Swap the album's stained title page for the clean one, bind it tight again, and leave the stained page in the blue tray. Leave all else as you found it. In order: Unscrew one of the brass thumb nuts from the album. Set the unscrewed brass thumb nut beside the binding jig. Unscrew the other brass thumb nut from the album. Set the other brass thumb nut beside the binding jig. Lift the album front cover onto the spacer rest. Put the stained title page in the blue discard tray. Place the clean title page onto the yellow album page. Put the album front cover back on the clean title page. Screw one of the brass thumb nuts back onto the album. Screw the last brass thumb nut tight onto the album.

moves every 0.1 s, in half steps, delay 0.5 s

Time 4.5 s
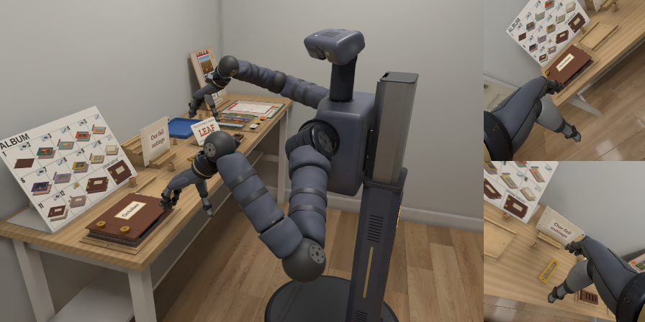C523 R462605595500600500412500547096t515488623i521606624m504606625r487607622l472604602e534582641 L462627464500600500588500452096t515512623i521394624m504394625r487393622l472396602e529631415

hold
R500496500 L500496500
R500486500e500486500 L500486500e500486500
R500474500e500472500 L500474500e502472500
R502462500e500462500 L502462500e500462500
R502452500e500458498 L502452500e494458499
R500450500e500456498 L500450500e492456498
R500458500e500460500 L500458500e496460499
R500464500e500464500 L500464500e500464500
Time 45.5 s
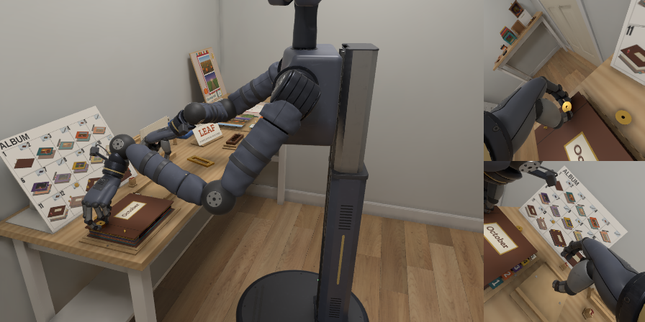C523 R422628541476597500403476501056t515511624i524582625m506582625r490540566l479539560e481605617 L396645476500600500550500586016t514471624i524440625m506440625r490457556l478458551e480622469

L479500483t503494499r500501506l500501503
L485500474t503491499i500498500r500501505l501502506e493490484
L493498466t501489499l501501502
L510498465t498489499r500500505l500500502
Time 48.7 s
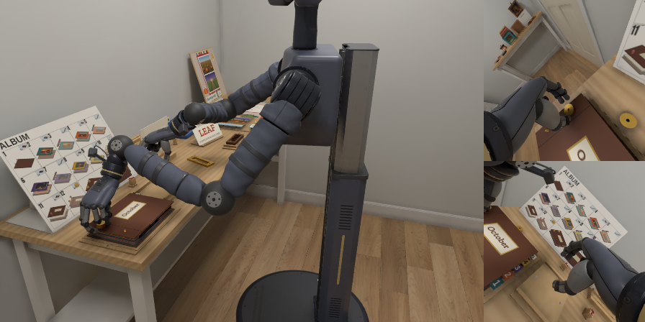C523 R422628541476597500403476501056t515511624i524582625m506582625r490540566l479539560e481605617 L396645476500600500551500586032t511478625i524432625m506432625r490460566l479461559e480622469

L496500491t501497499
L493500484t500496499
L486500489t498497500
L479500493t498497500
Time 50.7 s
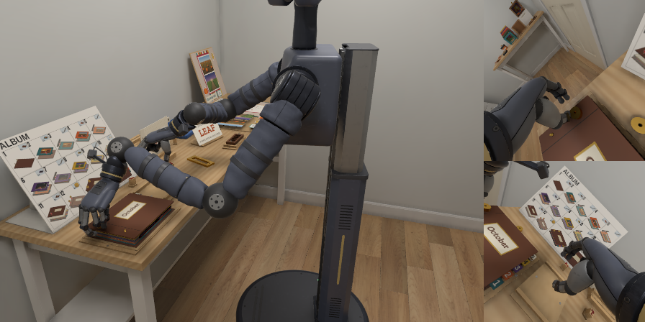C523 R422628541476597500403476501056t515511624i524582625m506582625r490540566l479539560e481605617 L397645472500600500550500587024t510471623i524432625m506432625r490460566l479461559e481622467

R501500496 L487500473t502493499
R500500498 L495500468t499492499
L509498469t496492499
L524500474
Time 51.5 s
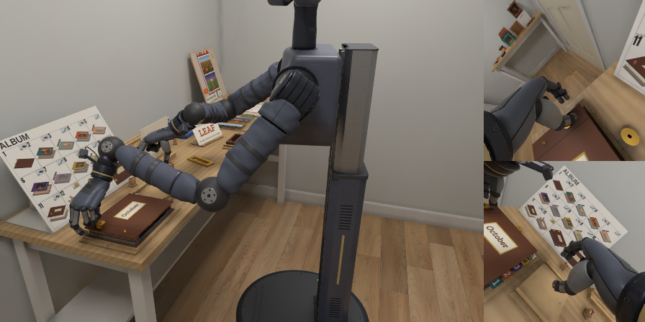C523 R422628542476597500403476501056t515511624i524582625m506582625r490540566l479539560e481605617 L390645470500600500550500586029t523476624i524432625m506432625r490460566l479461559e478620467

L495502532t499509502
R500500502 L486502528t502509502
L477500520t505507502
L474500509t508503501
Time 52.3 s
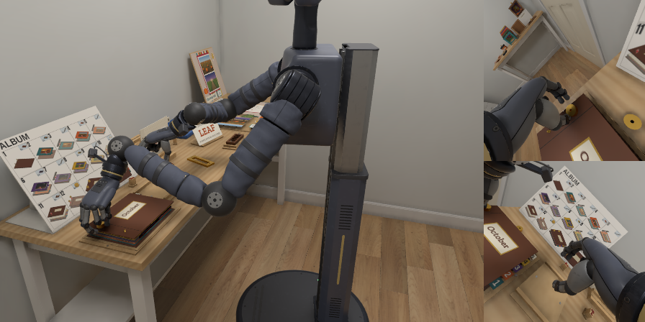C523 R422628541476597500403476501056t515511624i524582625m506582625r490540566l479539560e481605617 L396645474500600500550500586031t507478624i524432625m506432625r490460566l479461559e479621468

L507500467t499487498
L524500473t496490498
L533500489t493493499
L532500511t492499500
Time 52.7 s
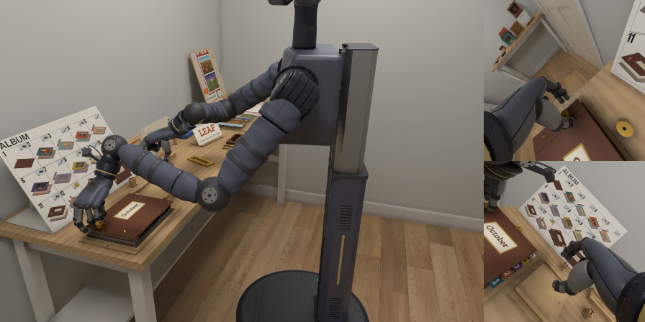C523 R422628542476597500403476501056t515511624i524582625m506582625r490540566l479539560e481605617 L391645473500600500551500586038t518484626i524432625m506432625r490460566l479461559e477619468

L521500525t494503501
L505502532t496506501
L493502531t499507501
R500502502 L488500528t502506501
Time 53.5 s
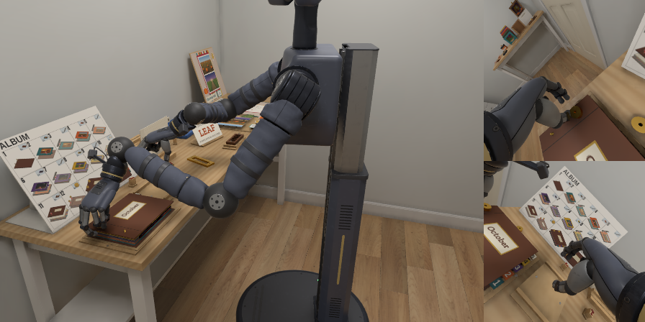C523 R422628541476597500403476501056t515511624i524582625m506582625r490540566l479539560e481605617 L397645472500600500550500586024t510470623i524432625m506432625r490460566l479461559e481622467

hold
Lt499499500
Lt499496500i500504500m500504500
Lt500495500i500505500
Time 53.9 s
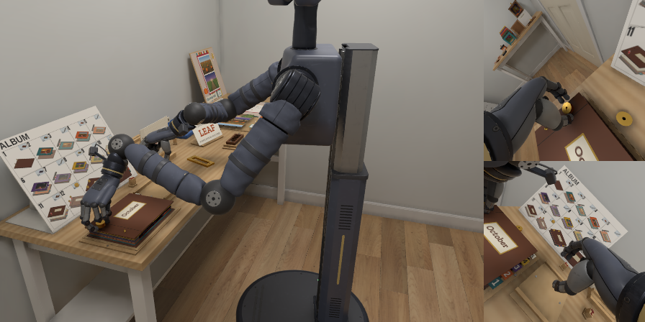C523 R422628542476597500403476501056t515511624i524582625m506582625r490540566l479539560e482605617 L396645477500600500550500586030t515476624i524432625m506432625r490460566l479461559e480622469

Li500505500m500504500
Lt500496500i500505500m500504500
Lt500501500i500501500m500504500
Lm500505500
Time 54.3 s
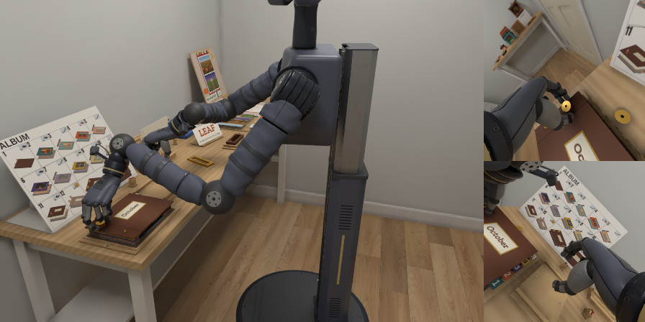C523 R422628541476597500403476501056t515511624i524582625m506582625r490540566l479539560e481605617 L396645477500600500550500586027t515474624i524432625m506432625r490460566l479461559e480622469

Lt500494498i499503499m500501499
Lt501488497i499506498m500502498r500500497l500499498
Lt501490498i499505499m500501499l501500497
L500494500t501491498i499505499m500503499r500500497l501499497
L500490500t501490498m500504499r500500497l501499498
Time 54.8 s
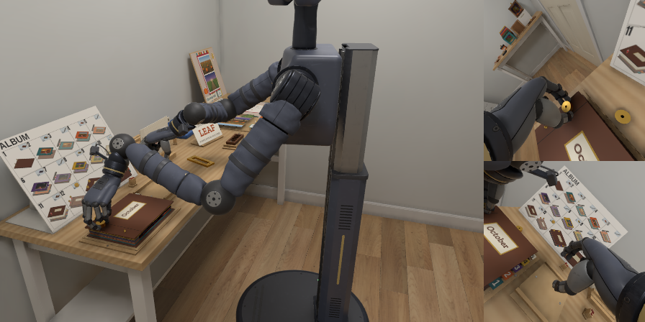C523 R422628541476597500403476501056t515511624i524582625m506582625r490540566l479539560e481605617 L396645477500600500550500586020t515472625i524437626m506437625r490460566l479461559e480622469

L500492500i499507498m499505498r500500497l501499498
Lr500500497l500500498
Lt501490497r500500497l500500498
Lt501489497l500500498
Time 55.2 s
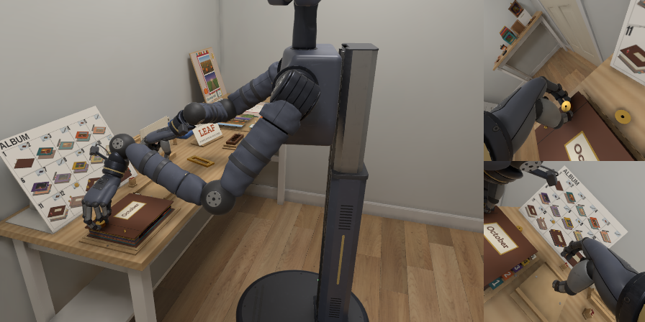C523 R422628541476597500403476501056t515511624i524582625m506582625r490540566l479539560e481605617 L396645477500600500550500586018t515470624i524437626m507437625r490460564l479461557e480622469

L500498500i499507498r500499497l500499498
L500490500500506500500m500505498l500499498
L498484502500516500500t501488497
L487484505500524500500r500499499l500499499
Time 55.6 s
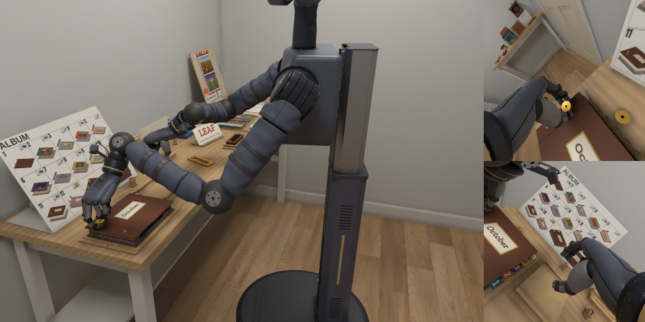C523 R422628541476597500403476501056t515511624i524582625m506582625r490540566l479539560e481605617 L396644477500600500550500586018t515470624i524437626m506437625r490460560l479460554e480622469

L474488509500532500500e490488481
L464494513500536500500i499508497r500499499e488484481
L460500514500536500500t501487496m500506498r499499499
L458502515500534500500t501486496
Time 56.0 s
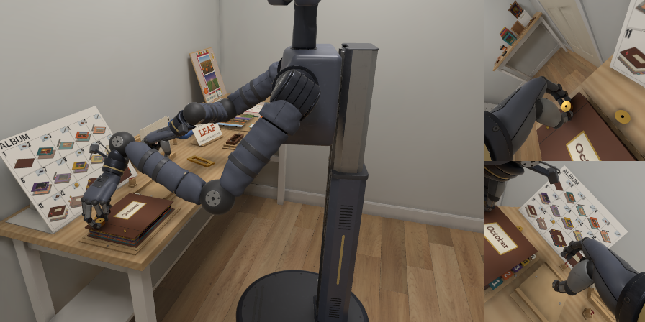C523 R422628541476597500403476501056t515511624i524582625m506582625r490540566l479539560e481605617 L396642477500600500553500585017t515470624i524437626m506438625r490459557l478459552e480622468

L456502513502534502500r500499499
L458504513502536502500
L458504515500536500500
L458504515500536500500
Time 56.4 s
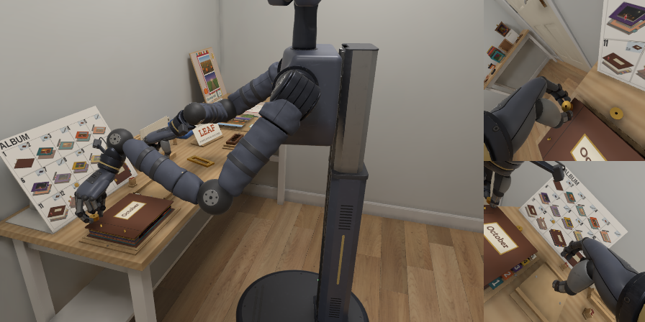C523 R422628541476597500403476501056t515511624i524582625m506582625r490540566l479539560e481605617 L390641479501600500572500569017t515470624i524438625m506438625r490458556l478458551e477619465

L462508514502534502500
L474528509502534502500
L485546505500534500500
L496554501500530500500
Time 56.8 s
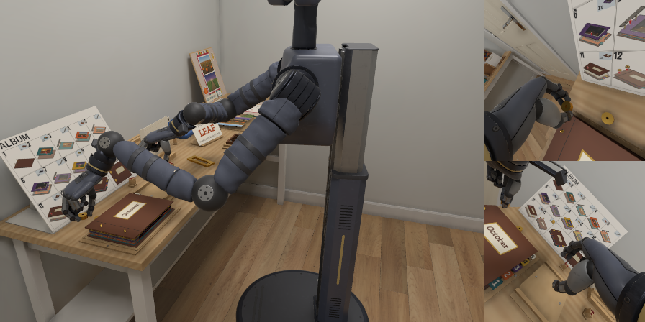C523 R422628541476597500403476501056t515511624i524582625m506582625r490540566l479539560e481605617 L381641482500600500588500547017t515470624i524438625m506438625r490457556l478458551e474615465

L500550500500522502500
L500534500500512502500
L500516500
L502506502
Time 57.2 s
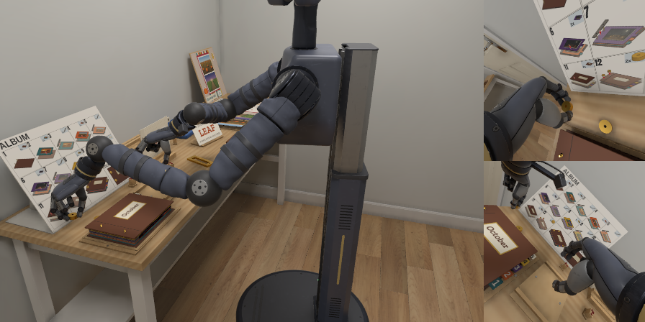C523 R422628541476597500403476501056t515511624i524582625m506582625r490540566l479539560e481605617 L373646485500600500597500523017t515470624i524438625m506438625r490457556l478458551e472613464

hold
L502502500
hold
hold
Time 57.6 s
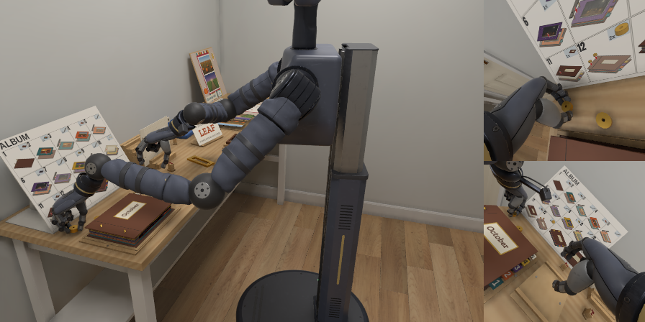C523 R422628541476597500403476501056t515511624i524582625m506582625r490540566l479539560e481605617 L373655485500600499600500509017t515470624i524438625m506438625r490457556l478458551e474614463

hold
hold
R499502496 Lt501493498i499504499m500503499
R498506491 L500500500t500501500i500501500m500501500
R495510485 L500498500t500502500i500499500m500499500
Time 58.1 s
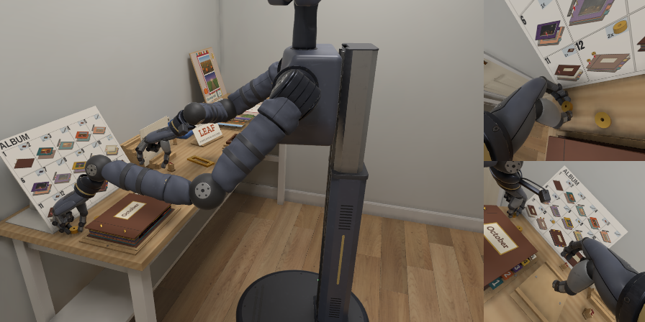C523 R422628541476597500403476501056t515511624i524582625m506582625r490540566l479539560e481605617 L373655485500600500600500509017t514469624i524438625m506437625r490457556l478458551e474615463

R493512478 L500492500t500503500i500497500m500497500
R492516470 L500470500t500503500i500496500m500496500
R491520465 L500448498502502500500t500507500i500492500m500492500r500501502l500501501
R490520463 L512448492502504500500t500512500i500487500m500487500r500502506l500500503
R488520463 L527458481502508498500t501510500r500501504l500501504
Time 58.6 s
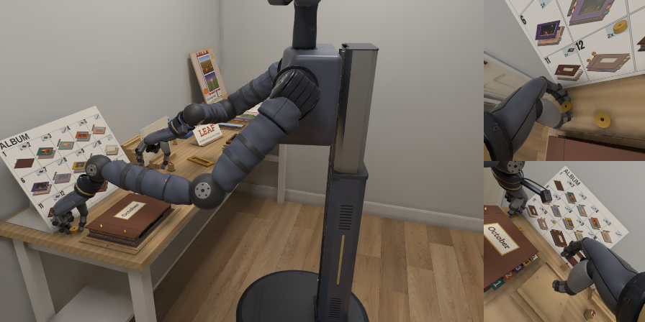C523 R421629540476597500403476501056t515511624i524582625m506582625r490540566l479539560e481605615 L373655485500600500600500509020t514471624i525437625m506437625r490457556l478458551e474614463

R488520463e495498468 L549470462504516499500i499494500r500503504l501503504
R489520465e494496470 L571480448508524500500i499498500r500501505l501502505
R493516468e493494474 L583490438508526500500
R495514474e494492482 L583494438509526498500
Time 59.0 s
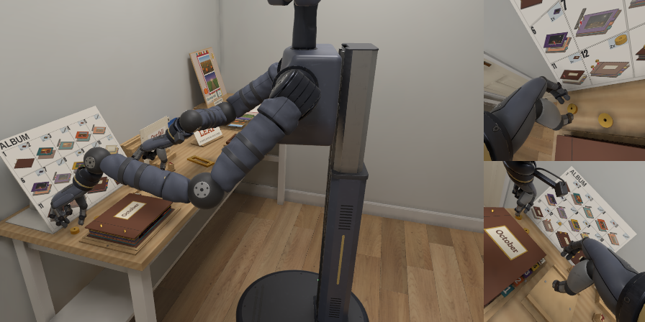C523 R419633532476597500403476501056t515511624i524582625m506582625r490540566l479539560e480607608 L374647484500600500600500508035t514478624i525428625m506428625r490458558l478459552e474613461

R495510485e492488490 L565496453507522497500r500500502l500500502
R495506493e491486496 L543498470506516499500
R498502498e492486500 L524500485
R500502500e493488505 L512500492500504500500
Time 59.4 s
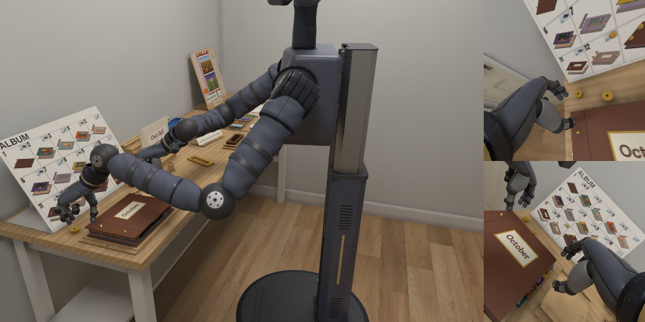C523 R416637525476597500403476501056t515511624i524582625m506582625r490540566l479539560e479606601 L388642474500600505600500492048t515484624i524422625m506421625r490460564l479461558e485615446

R500500500e491486504 L505500497
Re491486504 L502500498
R500500500 L500500498
hold
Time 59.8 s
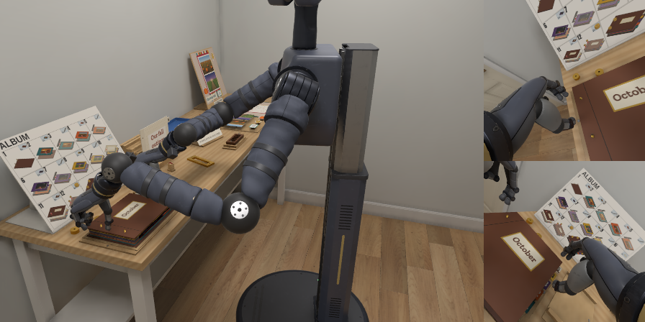C523 R416639522476597500403476501056t515511624i524582625m506582625r490540566l479539560e477603599 L398641467501600509598500480048t515485624i524422625m506421625r490460566l479461560e495615436

hold
hold
R500514500e496492501 L498514502
R498528498e494488501 L496528501502502498500
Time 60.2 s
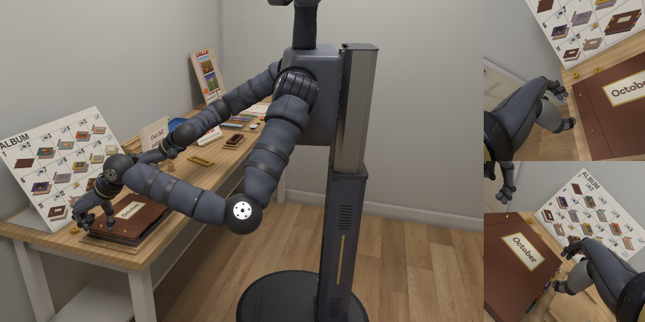C523 R416639522476597500403476501056t515511624i524582625m506582625r490540566l479539560e476601600 L399641466501600508598500479048t515485624i524422625m506421625r490460566l479461560e496615436

R498530500e498494500 L498530502
R500524500 L500524500500500500500
R500516498500498502500 L502516502
R499508496 L503508505
R497502493500500500500 L503502507
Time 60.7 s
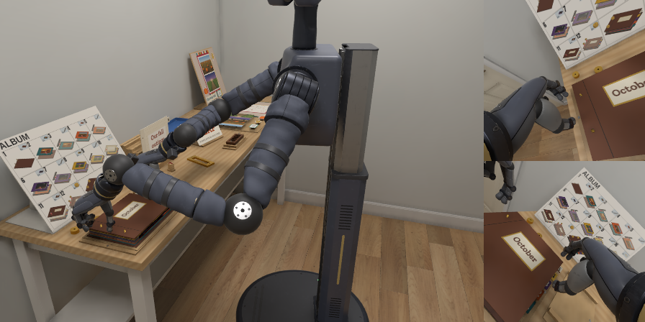C523 R416641522476597500403476501056t515511624i524582625m506582625r490540566l479539560e475599600 L399643466502600508598500479048t515485624i524422625m506421625r490460566l479461560e496615436

R496500489 L504500511
R496500489 L504500511
R498500491 L503500507
R499496494t504502500 L503496507
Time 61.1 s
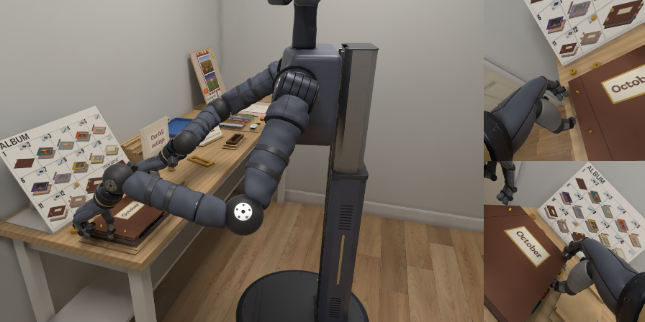C523 R415646521475597500403475500056t515511624i524582625m506582625r490540566l479539560e475600599 L399648466502600509598500479048t515485624i524422625m506421625r490460566l479461560e497616437

R501490496t506503500 L501492504
R501484496 L501486504t503501500i501500500
R500478498t508505501 L501478504
R500468498 L502470502t504501501
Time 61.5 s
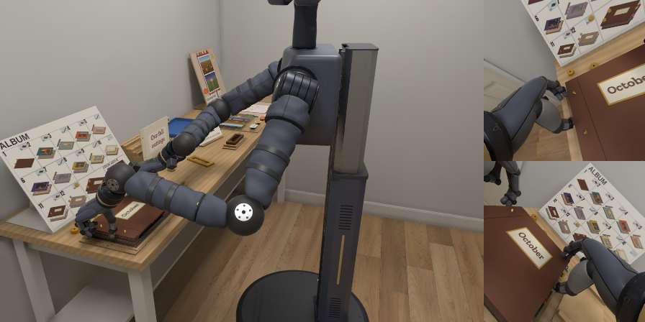C523 R414646520476597500403476500058t511509624i524582625m506582625r490540566l479539560e475600597 L399648468502600509598500479048t513484624i523422625m506421625r490460566l479461560e497617437

R499464496t509506501 L502466502t505501501
R499474496t509506500 L501476504t505502501
Rt510506500 Lt505502500
Rt510507500 Lt506502500
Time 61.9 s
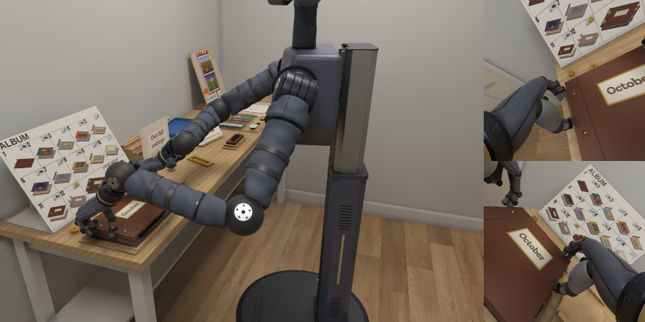C523 R414644520476597500403476500059t511508624i524582625m506582625r490540566l479539560e475599597 L399646468502600509598500479048t513484624i523421625m506421625r490460566l479461560e496616437

Li501501500
R503496497t510507500 L502498509502502500500
R510496500t511507500 L498498518500508500500t506502500i502501500
R519496506e497498512 L496500530500516500500t507502500
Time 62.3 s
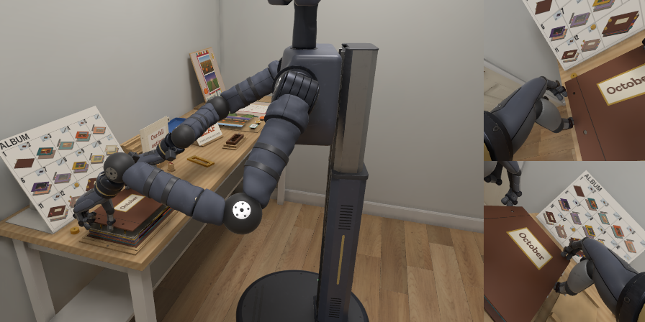C523 R414639520476597500403476500058t512510624i524582625m506582625r490540566l479539560e474598598 L399641468502600508598500479048t513484625i523421625m506421625r490460566l479461560e495614436

R528498514498502500500 L492500547500524500500
R537496520498504500500t511508500 L490500563500532500500i501500500
R541496519 L491498570500536500500t507501500
R539496517 L493500572500536500500
R537496516500504500500t511510499 L495500572500536500500
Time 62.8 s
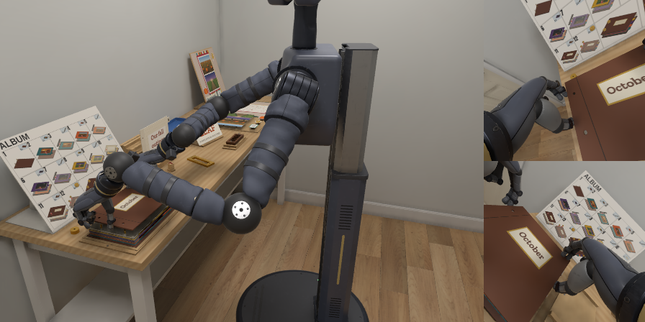C523 R416639520476597501403476499057t513510624i524582625m506582625r490540566l479539560e474598600 L399641469502600508597500475048t514485624i524422625m506421625r490460566l479461560e494614437

R535496516 L496500575500536500500
R533498515498504502500 L498500575500536502500
R534498513498504502500t510512499e505504513 L500500578500536502500
R532496513t509514499 L503500579500536500500t508501501
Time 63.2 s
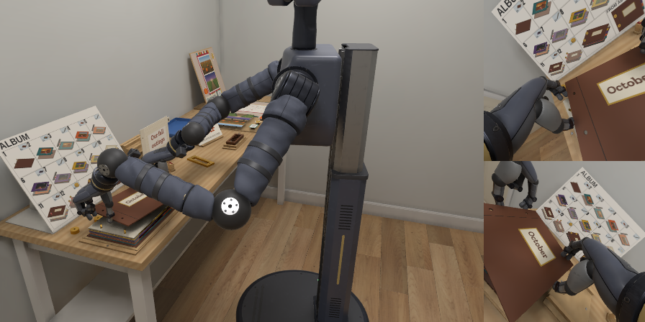C523 R424639525476597501403476501058t514509625i524582625m506582625r490540566l479539560e476600606 L396641481503600506589500453048t514485624i524422625m506421625r490460566l479461560e487614442

R528494512500504500500 L505500579500536500500
R526496512t506515499 L507500579502536500500
R524496511500504502500 L509500580502536500500
R522498511498504502500t505516499 L514500579500536500500i500500499
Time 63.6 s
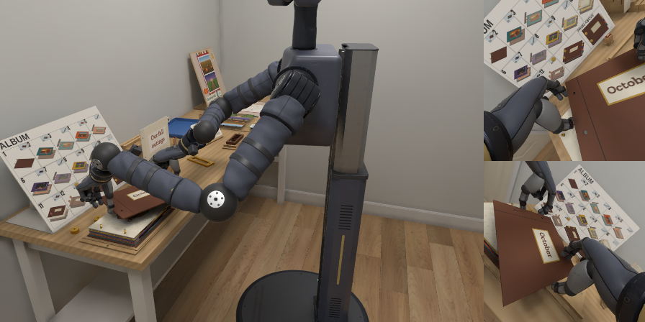C523 R432639529476597501403476502060t517508624i524582625m506582625r490540566l479539560e477602610 L394641495504600504573500432048t514485624i524422625m506421625r490460566l479461560e479612449

R520498511498504500500t504516499 L516500579500536500500t509502500i500500499
R518496510500504502500t503517499 L518500580500536502500i500499500
R516496510500504502500t502517499 L520500578500536502500i500500501
R514496509500504502500t501518499 L522502576500534500500t509501500
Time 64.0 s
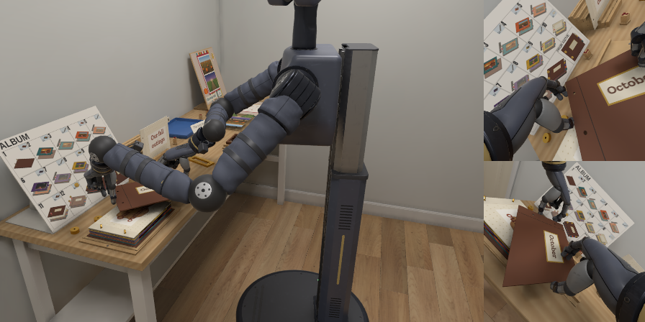C523 R440639532477597501403477503059t519508624i524582625m506582625r490540566l479539560e479603612 L394641511504600503552501415048t514485625i524422625m506421625r490460566l479461560e472611459

R512498511 L526500577502534500500
R510498510500504502500t500517499 L528500578502536500500
R506496511500506500500t500517499e499496504 L529502576500536500500i501499500
R504498511t499517499 L531502574500534500500
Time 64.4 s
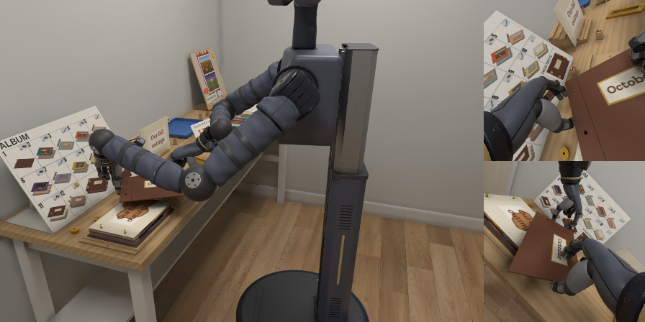C523 R445639534477597501403477505059t519509624i524582625m506582625r490540566l479539560e480605613 L397641528503600501527500404049t514485625i524422625m506421625r490460566l479461560e467608469

R503502513 L532506568500532500500t510500500
R502520519t498517498 L529522555500524500500
R502536521t497517498 L522538542500514500500
R499544516 L515548524
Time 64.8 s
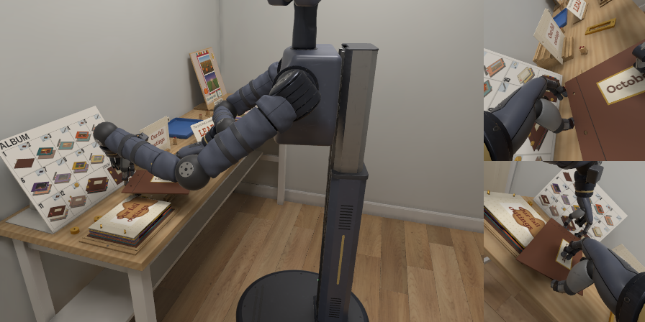C523 R449639535477597501403477507057t519511625i524582625m506582625r490540566l479539560e481606614 L401641544502600501501501400048t514485625i523422626m506421625r490460566l479461560e462605481

R496544511502502502500t496516498 L510548508
R492530507e505506505 L508534500
R491512504t496515498e499498504 L507518497
R491502504e497496503
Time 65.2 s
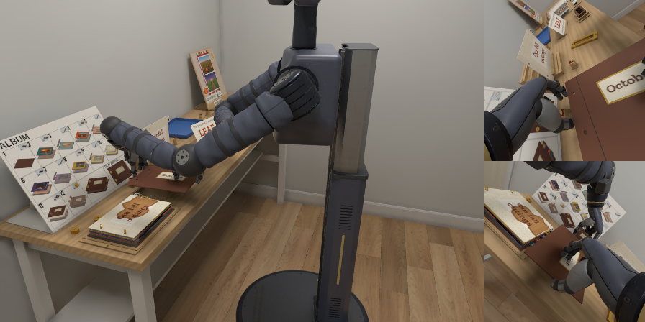C523 R451642538478597501403478508056t519512625i524582625m506582625r490540566l479539560e483607617 L406644557501600501481501402048t515485624i524422626m506421625r490460566l479461560e461604491

Rt496515497 L506504499
L506504499
Rt496516498 Lt509501500
hold
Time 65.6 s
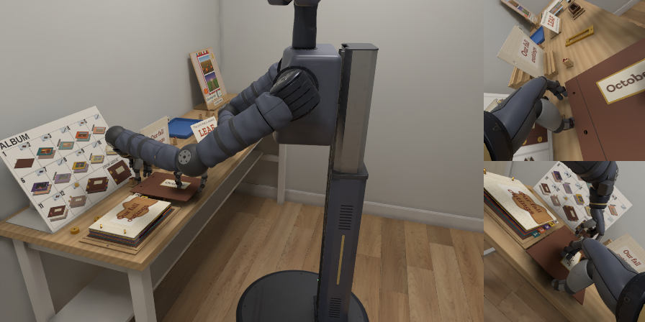C523 R452650539478597501403478508056t517512625i524582625m506582625r490540566l479539560e485610618 L407652559501600501479501402048t515485624i524422626m506421625r490460566l479461560e463605492

Lt509501500
Rt498516498 Lt509501499
hold
hold
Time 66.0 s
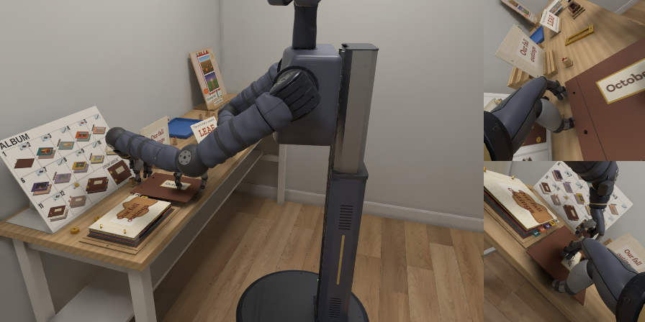C523 R452650539478597501403478508056t514511624i524582625m506582625r490540566l479539560e485610617 L407652560501600501479501402048t515485624i524421626m506421625r490460566l479461560e463606492

R500498502 L500502500t509501500i501500499
R506498499t499516498 L494502501
R511498498 L493502503
R509496498t500510499 L493498505t506500501
R504490499t500506500 L495492503i500500501
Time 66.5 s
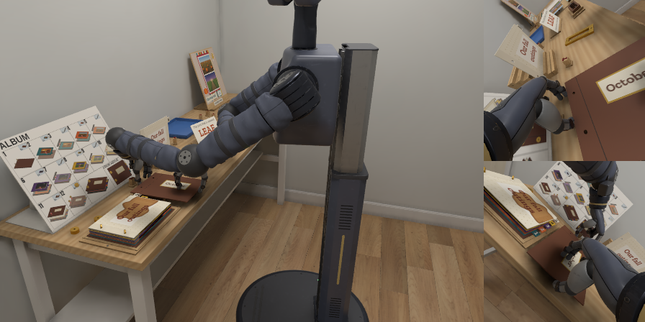C523 R452650539478597501403478508056t514511624i524582625m506582625r490540566l479539560e485610617 L407652560501600501479501402048t515485623i524421626m506421625r490460566l479461560e463606492

R502480500t501502500 L498482500t502499501i499500501
R500462500t501499501 L500464498t500499500
R500450500t501498501e484482497 L500448500t499499500
R500466500t501496501e488486497 L500462500t498500500
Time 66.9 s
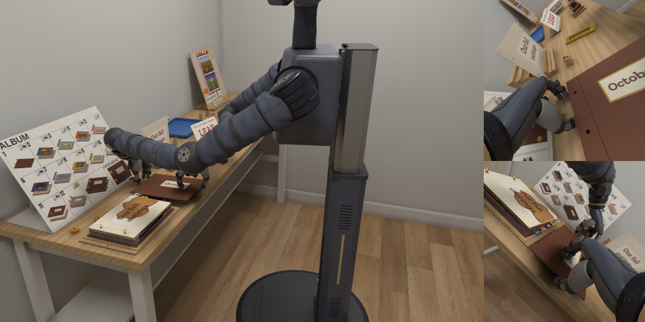C523 R454650538477597502403477508046t513521623i524582625m506582625r490540566l479539560e486611617 L405652560501600501479501402049t520486624i524422625m506421625r490460566l479461560e461603495

R500488500t501493500e496494499 Lt496500500
Rt501492500 Lt496500500
Rt500494500 Lt496500500
R500500500498502500500t500505500i500496500m500496500 L500498498500498500500
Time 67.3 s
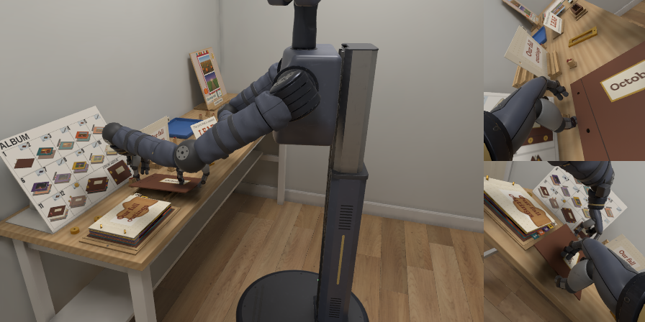C523 R454643538477597502403477508047t514521624i524582625m506582625r490540566l479539560e484608616 L405645560502600501479501402048t520485625i524421626m506421625r490460566l479461560e460602494

R492500500495510497500t500512500i500488500m500488500 L501486484500490500500
R482498498489520494500t500512500i500488500m500488500 L504472462500480500500
R468498495482530488500t500511500i500488500m500488500 L508460436500464500500
R460498493477540483500t500501500i500498500m500498500 L512458417500452500500
